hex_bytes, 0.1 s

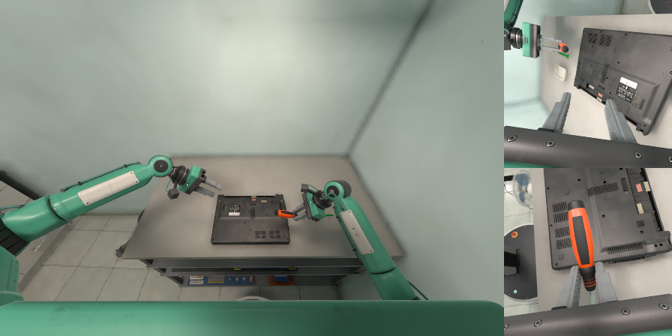R 186 651 350, -54 84 0, -1 0 100, 21. L -142 527 387, 76 65 0, -65 76 -1, 48. Base. Head 0 46. Camera 760, 0 72 69, 100 0 0

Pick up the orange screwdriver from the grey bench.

92283F8A180389A800FFA800800800800800800908800800800800800
